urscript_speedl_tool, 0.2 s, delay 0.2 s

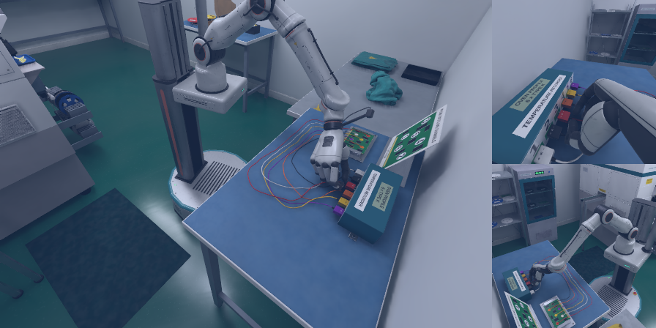R 366 596 520, 42 85 -33, -62 1 -78, 2, tips 24 50 155, 25 87 156, 9 61 105, -14 57 93, -30 55 84. Base. Camera 615, 2 70 71, 100 -3 0

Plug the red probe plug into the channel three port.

speedl(in_tool([0.000, 0.000, 0.000, 0.00, 0.00, 0.00]), a=5)
rq_move(255)
set_thumb([0.003, 0.013, -0.010])
set_index([0.003, -0.029, -0.007])
set_middle([0.000, -0.001, -0.008])
set_ring([0.000, 0.000, -0.008])
set_little([0.000, 0.000, 0.000])
set_base([0.000, 0.000, 0.00])
